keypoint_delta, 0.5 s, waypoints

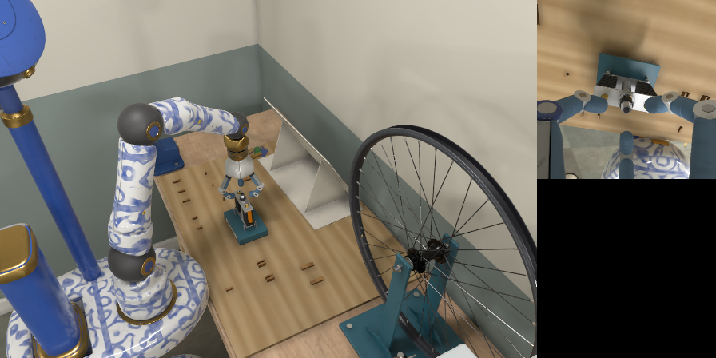R -124 977 1050, -1 100 -1, 11 -1 -99, 50, tips 0 -33 133, 29 16 134, -28 17 133. Base. Camera 1140, -3 66 75, 100 4 0

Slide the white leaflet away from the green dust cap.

R500482500502500497501501506t500501500i500500500m500500500 B500500500
